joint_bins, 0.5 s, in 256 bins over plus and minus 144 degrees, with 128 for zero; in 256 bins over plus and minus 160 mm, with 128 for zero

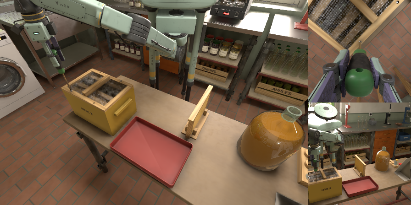R joints 22 124 87 54 62 112 -10, 558 -464 367, -1 0 -100, 95 30 -1, 31. Torso joints 600. Base. Camera 1078 -5 686, -70 -9 -71, -12 99 -1

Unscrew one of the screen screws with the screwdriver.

127 127 126 129 129 128 72 31 128 128 128 128
